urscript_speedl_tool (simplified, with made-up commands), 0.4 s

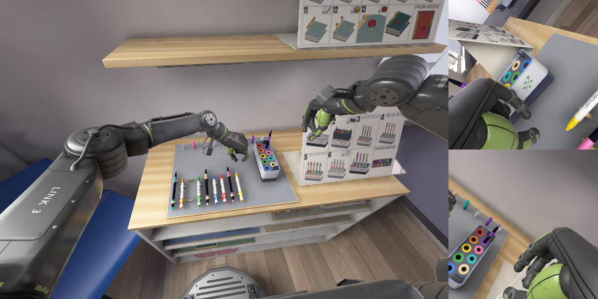R 260 311 377, 0 100 1, -14 -1 99, 13, tips 20 24 125, 21 61 126, 5 43 114, -9 34 64, -20 35 59. L 58 500 434, 11 99 13, -99 9 10, 0, tips 21 -37 125, 21 -66 125, 5 -37 69, -9 -34 64, -20 -36 59. Base. Camera 586, 0 72 70, 100 0 0

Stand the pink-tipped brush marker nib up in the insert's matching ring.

right: speedl(in_tool([0.000, 0.000, 0.000, 0.00, 0.00, 0.00]), a=5)
right: rq_move(220)
right: set_thumb([0.000, 0.000, 0.000])
right: set_index([0.000, 0.000, 0.000])
right: set_middle([0.000, 0.000, 0.000])
right: set_ring([0.000, 0.000, 0.000])
right: set_little([0.000, 0.000, 0.000])
left: speedl(in_tool([0.041, 0.085, 0.030, -0.17, 0.74, -0.46]), a=5)
left: rq_move(254)
left: set_thumb([0.000, 0.000, 0.000])
left: set_index([0.000, 0.000, 0.000])
left: set_middle([0.000, 0.000, 0.000])
left: set_ring([0.000, 0.000, 0.000])
left: set_little([0.000, 0.000, 0.000])
set_base([0.000, 0.000, 0.000])
